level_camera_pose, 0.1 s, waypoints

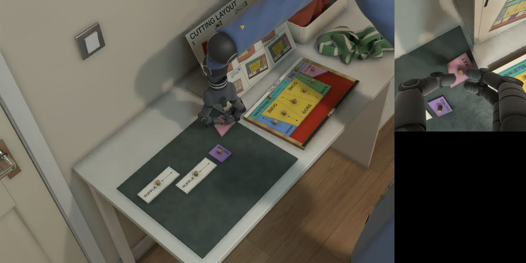R -33 1279 1139, 3 100 3, 95 -3 30, 16, tips 0 -20 159, 15 19 160, -15 18 160. Camera 1313, -7 76 65, 100 9 0
R492820535503600503595497530016t500500500i500500500m500500500

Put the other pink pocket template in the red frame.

R492824535503600503595496530003t500506500i500492500m500493500
